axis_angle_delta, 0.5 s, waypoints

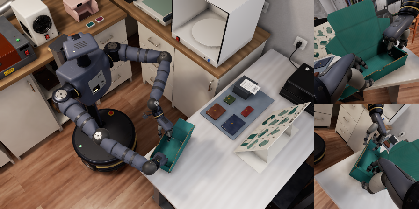R 678 -157 845, 0 4 -100, -10 99 4, 15, tips 13 27 124, 16 72 125, 6 42 62, -10 42 59, -22 41 53. L 622 -11 863, 17 -34 -92, -98 -1 -18, 23, tips 15 -21 124, 15 -74 126, 7 -44 74, -9 -40 66, -21 -39 60. Base. Camera 1076 -698 2418, -33 46 -82, 82 57 -1

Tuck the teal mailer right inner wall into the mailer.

right position: -0.1 -0.2 -1.3; rotation: -0.64 0.72 -0.28 1.0; gripper: 1.4; thumb: 0.1 -0.2 0.1; index: -0.1 -0.4 0.1; middle: -0.1 0.2 1.9; ring: 0.0 -0.1 0.5; little: 0.0 -0.1 0.5
left position: 0.2 0.0 -0.1; rotation: 0.21 0.98 0.03 0.1; gripper: 2.2; thumb: 0.0 0.0 0.0; index: 0.0 0.0 0.0; middle: 0.0 0.1 -0.1; little: 0.0 0.0 0.0
base: 0.0 0.0 -0.1
